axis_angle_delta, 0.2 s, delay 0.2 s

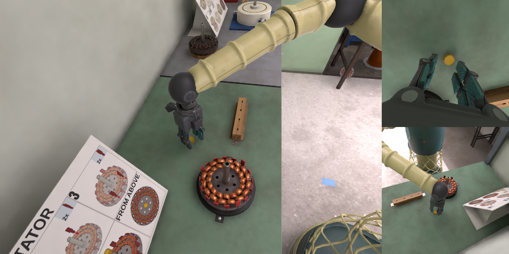R 813 129 43, 0 -1 -100, -20 -98 1, 44. Camera 499 455 640, 45 -46 -76, -79 -61 -9

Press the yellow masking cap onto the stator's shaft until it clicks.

position: 0.0 -0.4 -1.8
